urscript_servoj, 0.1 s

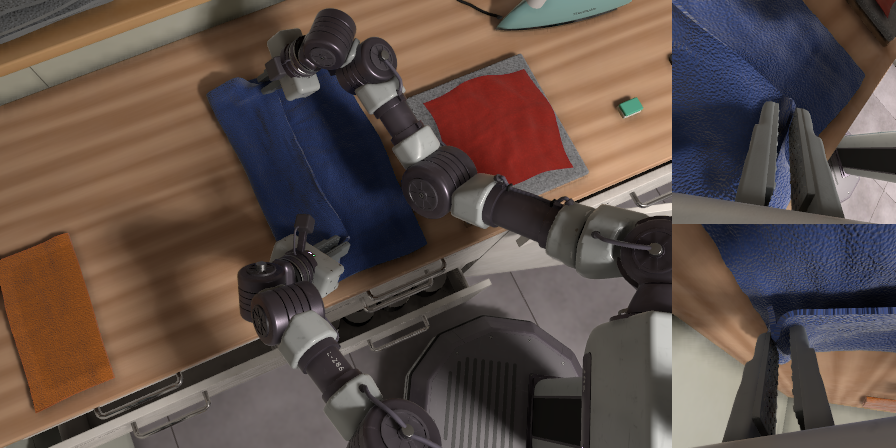R joints 53 19 43 63 -33 -89 -46, 687 -530 53, 57 0 -82, -44 84 -31, 12. L joints 92 -19 -122 38 -30 65 -111, 499 -247 50, -46 -56 -69, -86 46 20, 11. Torso joints 720. Camera 479 5 1097, 3 -26 -96, -99 -13 0
servoj([0.9303, 0.3388, 0.7527, 1.0950, -0.5841, -1.5481, -0.7998]) # right
rq_move(225) # right
servoj([1.6065, -0.3387, -2.1286, 0.6561, -0.5220, 1.1416, -1.9342]) # left
rq_move(227) # left
set_torso([0.720])

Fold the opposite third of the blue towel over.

servoj([0.9550, 0.3471, 0.7867, 1.0835, -0.5930, -1.5909, -0.8085]) # right
rq_move(132) # right
servoj([1.6275, -0.3185, -2.0983, 0.7156, -0.5348, 1.1058, -1.9404]) # left
rq_move(131) # left
